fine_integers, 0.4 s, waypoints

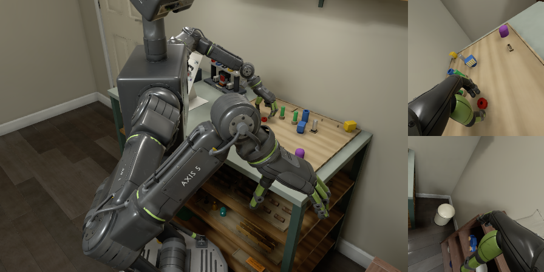R 315 -462 358, 0 0 -100, 100 0 0, 96, tips 15 -12 123, 21 106 124, 4 106 125, -13 107 122, -28 104 102. L 430 428 47, -1 -1 -100, -91 41 1, 38, tips 15 -20 125, 24 -73 125, 6 -73 125, -10 -40 66, -22 -39 60. Base. Camera 172 -903 801, -2 84 -55, 100 1 -1
31479,-46193,35826,-22199,-22219,-3,9600,1499,-1206,12306,2111,10566,12423,397,10634,12532,-1252,10670,12162,-2813,10437,10222,43035,42790,4686,16955,-26324,-3,3797,1518,-2021,12471,2370,-7321,12529,620,-7317,12548,-989,-3998,6627,-2158,-3879,5975,0,0,0

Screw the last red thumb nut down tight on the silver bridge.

31517,-46180,35819,-22196,-22216,-1,9600,1492,-1201,12307,2112,10562,12425,393,10631,12533,-1256,10666,12164,-2816,10434,10224,42997,42705,2826,16980,-26347,88,1507,1521,-3178,12473,2371,-6213,12531,620,-6213,12551,-991,-4002,6661,-2136,-3881,5985,11,-11,-1
